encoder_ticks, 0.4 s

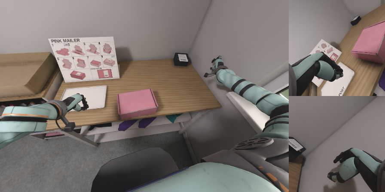R joints 15 77 -20 77 149 35 -82, 551 -670 962, 60 -40 -69, 58 -38 72, 41, tips 13 18 104, 18 61 105, -3 82 106. L joints 42 69 -39 143 62 -82 79, 410 159 980, 19 -8 -98, -89 41 -21, 0, tips 12 -33 104, 18 -40 105, 4 -41 105. Torso joints 252. Base. Camera 125 -24 1370, 56 -19 -80, -28 -96 3
2220,2920,1817,2928,3743,2450,1113,41,13,18,104,18,61,105,-3,82,106,2525,2832,1609,3678,2755,1110,2947,0,12,-33,104,18,-40,105,4,-41,105,252,0,0,2048

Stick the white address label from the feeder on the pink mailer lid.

2212,2928,1819,2944,3747,2460,1112,31,12,17,105,18,61,106,3,62,105,2517,2840,1615,3684,2753,1116,2947,0,12,-37,103,18,-41,105,4,-41,104,252,39,-45,2169
